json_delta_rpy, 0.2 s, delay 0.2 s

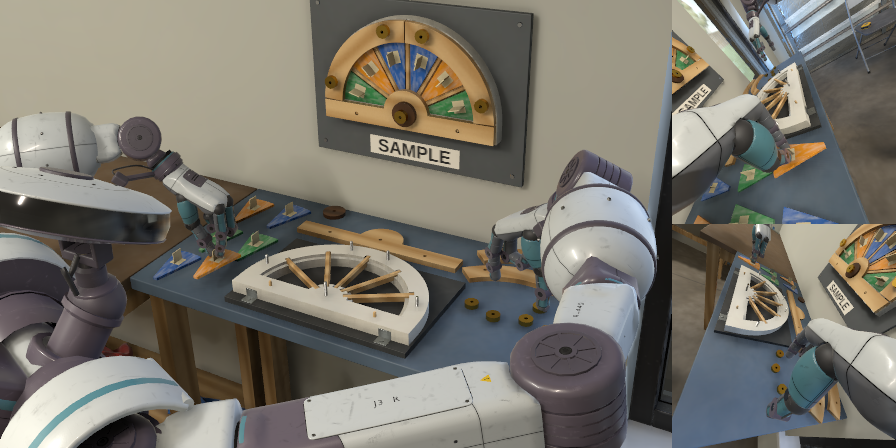R 846 -89 950, 0 1 -100, 5 100 1, 60, tips 21 3 154, 21 113 155, 9 54 93. L 565 431 903, 7 -8 -99, -58 81 -11, 0, tips 21 -50 153, 25 -66 155, 9 -54 84. Camera -110 -924 1755, 51 72 -48, 80 -60 -5

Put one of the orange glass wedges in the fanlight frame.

{"right": {"position": {"x": 0.0, "y": -0.2, "z": 0.0}}, "left": {"position": {"x": 28.5, "y": -31.2, "z": 7.9}, "rotation": {"roll": -0.3, "pitch": 0.4, "yaw": 9.6}}}
